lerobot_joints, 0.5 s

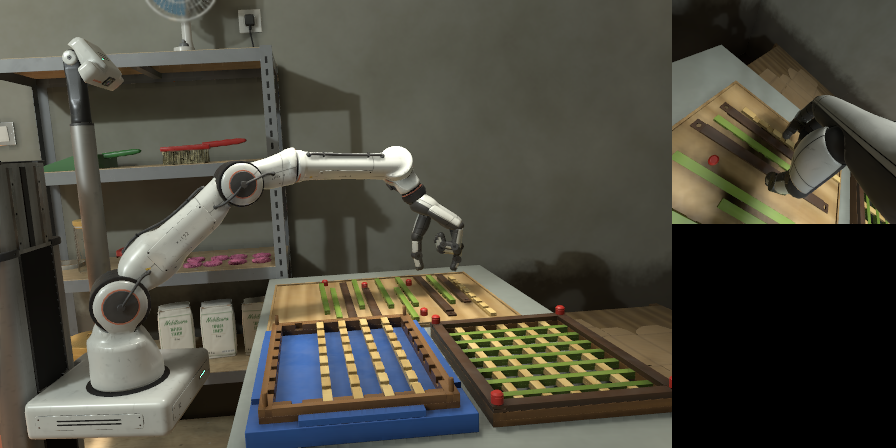R joints -26 44 50 -28 66 2, 778 346 848, -10 -2 -100, 98 17 -10, 47, tips 21 19 177, 21 114 178, 9 62 105, -14 57 94, -30 55 85. Torso joints 291. Base. Camera 593 -1077 1171, -6 99 -14, 100 5 -6
{"j1.pos": -26.4, "j2.pos": 43.8, "j3.pos": 49.8, "j4.pos": -28.3, "j5.pos": 66.2, "j6.pos": 1.7, "grip.pos": 35, "thumb_x.pos": 21.2, "thumb_y.pos": 19.5, "thumb_z.pos": 176.6, "index_x.pos": 21.4, "index_y.pos": 113.8, "index_z.pos": 178.2, "middle_x.pos": 8.9, "middle_y.pos": 61.8, "middle_z.pos": 105.0, "ring_x.pos": -14.0, "ring_y.pos": 56.7, "ring_z.pos": 94.1, "little_x.pos": -30.2, "little_y.pos": 55.3, "little_z.pos": 84.5, "t1.pos": 291.0, "forward.pos": 0.0, "left.pos": 0.0, "turn_left.pos": 0.0}

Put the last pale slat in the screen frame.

{"j1.pos": -27.0, "j2.pos": 47.2, "j3.pos": 48.6, "j4.pos": -27.5, "j5.pos": 63.2, "j6.pos": 3.5, "grip.pos": 35, "thumb_x.pos": 21.0, "thumb_y.pos": 19.5, "thumb_z.pos": 176.6, "index_x.pos": 21.4, "index_y.pos": 114.0, "index_z.pos": 178.2, "middle_x.pos": 8.9, "middle_y.pos": 61.8, "middle_z.pos": 105.1, "ring_x.pos": -14.0, "ring_y.pos": 56.7, "ring_z.pos": 94.0, "little_x.pos": -30.0, "little_y.pos": 55.3, "little_z.pos": 84.6, "t1.pos": 291.0, "forward.pos": 0.0, "left.pos": 0.0, "turn_left.pos": 0.0}
